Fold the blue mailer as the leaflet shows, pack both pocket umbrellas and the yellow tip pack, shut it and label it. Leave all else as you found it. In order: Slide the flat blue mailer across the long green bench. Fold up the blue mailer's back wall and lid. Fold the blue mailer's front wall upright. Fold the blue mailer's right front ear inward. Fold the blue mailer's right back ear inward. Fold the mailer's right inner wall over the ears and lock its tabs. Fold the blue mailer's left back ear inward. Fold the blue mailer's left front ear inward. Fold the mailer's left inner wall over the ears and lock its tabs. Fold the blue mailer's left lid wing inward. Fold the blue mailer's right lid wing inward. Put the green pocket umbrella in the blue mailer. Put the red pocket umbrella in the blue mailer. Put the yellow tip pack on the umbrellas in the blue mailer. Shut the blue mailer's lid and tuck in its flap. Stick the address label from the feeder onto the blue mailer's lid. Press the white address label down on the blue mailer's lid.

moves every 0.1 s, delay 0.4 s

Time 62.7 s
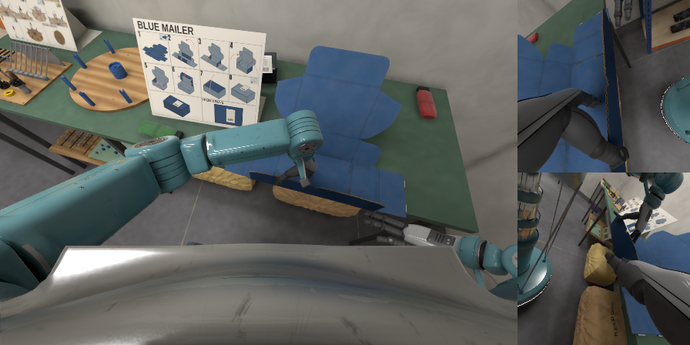C563 R593639266500600501426500567030t556604574i527643597m504654602e589587187 L522632312456589491418455465096t522495624i522384620m502373621e452580295 E500563

L493511504497508506500e504488507
L493511503496506506500
hold
L494511500
hold
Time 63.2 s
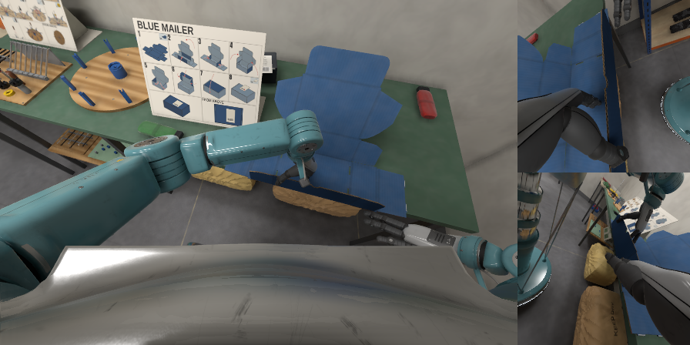C563 R593639266500600500426500567030t556604574i527643597m504654602e587588188 L521632312455589492417456467096t522495624i522384620m502374621e452579295 E500563

hold
R511498512498499499500
R520495524497498497500
R520491533496497495500
R512489535494496493500
R502487538493496492500e531504542
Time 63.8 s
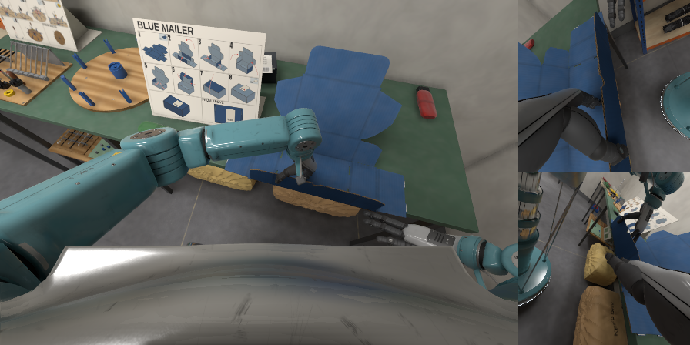C563 R593639266500600500426500567030t556604574i527643597m504654602e587588188 L521632313455589494415455471096t523493624i522384620m502375622e452577297 E500563

R494487538493495491500m498501499e527503545
R486486536493493490500
R480485532492491489500m498501498
R476485526492490488500m498500499
R473485521492489487500m498502497
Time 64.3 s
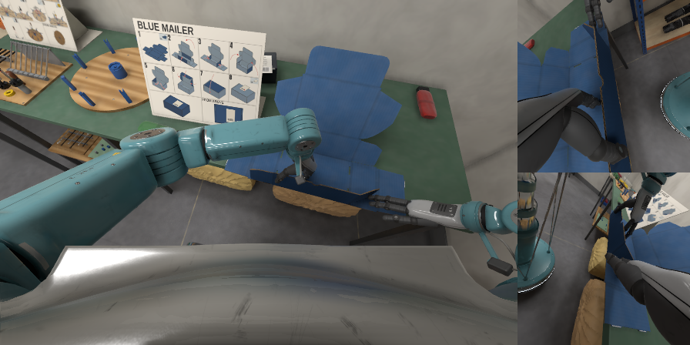C563 R600634281510599492422513561029t556604574i527643597m506653603e603590205 L521632313455589494415456472096t522493624i522384620m502375622e452577297 E500563

R470485515493488488500m500501499e512491549
R471486510495488489500e511487544
R482492504497492493500e507490527
Ri501502498m501499501
hold
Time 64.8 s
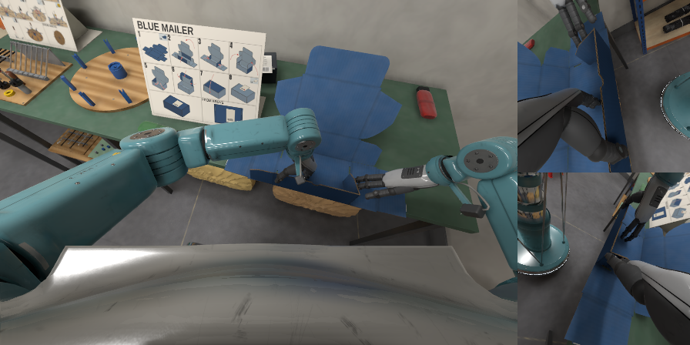C563 R590626296534592481419538545029t556604574i527642598m503653602e614588231 L521632313455589494415456472096t522493624i522384620m502375622e451577297 E500563

R502502500500501502500
R512507498502505506500i501501499e510489482
R523512495504510510500e513485465
R529515490506512513500i501501499e506490452
R529516486508511514500i501500500e496498447
